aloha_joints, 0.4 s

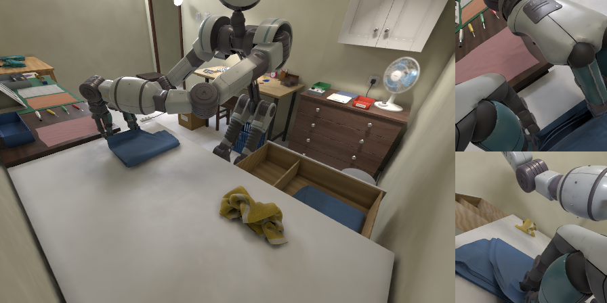R joints 48 41 -16 91 108 -83 -74, 648 -237 217, -1 47 -88, 0 88 47, 0, tips 17 43 152, 31 59 154, 5 62 155. L joints 91 -3 -66 58 68 -78 -37, 773 -238 219, 1 26 -96, 0 96 26, 0, tips 22 -50 153, 29 -69 154, 6 -65 153. Torso joints 450. Base. Camera 1079 752 736, -65 -52 -55, -65 76 5
[1.596, -0.051, -1.158, 1.010, 1.195, -1.364, -0.645, 0.00, 0.022, -0.050, 0.153, 0.029, -0.069, 0.154, 0.006, -0.065, 0.153, 0.838, 0.715, -0.284, 1.584, 1.881, -1.456, -1.288, 0.00, 0.017, 0.043, 0.152, 0.031, 0.059, 0.154, 0.005, 0.062, 0.155, 0.450, 0.000, 0.000, 0.000]

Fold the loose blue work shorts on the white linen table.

[1.623, -0.067, -1.252, 0.954, 1.266, -1.285, -0.654, 0.00, 0.025, -0.075, 0.143, 0.030, -0.053, 0.148, 0.006, -0.059, 0.151, 0.822, 0.713, -0.284, 1.541, 1.880, -1.464, -1.339, 0.00, 0.024, 0.068, 0.143, 0.028, 0.043, 0.147, 0.006, 0.053, 0.150, 0.450, 0.000, 0.000, 0.000]
